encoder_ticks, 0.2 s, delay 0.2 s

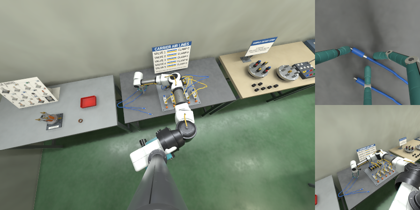R joints 79 29 -107 81 81 -68 -55, 640 -163 22, 2 -4 -100, -36 93 -4, 45, tips 0 -47 200, 17 10 199, -17 10 200. Torso joints 501. Base. Head -28 69. Camera 28 -33 1140, 32 -16 -93, -46 -89 0
2951,2375,831,2972,2969,1270,1422,45,0,-47,200,17,10,199,-17,10,200,501,0,0,2048,1734,2830

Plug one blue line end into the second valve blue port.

2942,2371,829,2963,2963,1278,1423,45,0,-47,200,17,10,199,-17,10,200,501,0,0,2048,1734,2830
